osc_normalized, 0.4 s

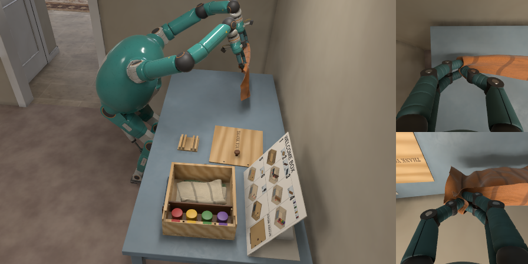R 640 -160 290, 40 0 -91, 2 100 0, 0, tips 0 -4 142, 12 8 145, -12 8 145. L 649 128 287, 40 0 -91, -1 -100 -1, 0, tips 0 5 143, 12 -7 145, -12 -7 145. Base. Camera 570 -1727 1090, -8 77 -63, 99 13 4

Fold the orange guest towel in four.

[-0.071, 0.007, -0.290, -0.009, 0.075, -0.013, 1.00, 0.000, 0.000, 0.000, 0.000, 0.000, 0.000, 0.000, 0.000, 0.000, -0.073, -0.009, -0.290, -0.003, 0.082, 0.003, 1.00, 0.000, 0.000, 0.000, 0.000, 0.000, 0.000, 0.000, 0.000, 0.000, 0.000, 0.000, 0.000]
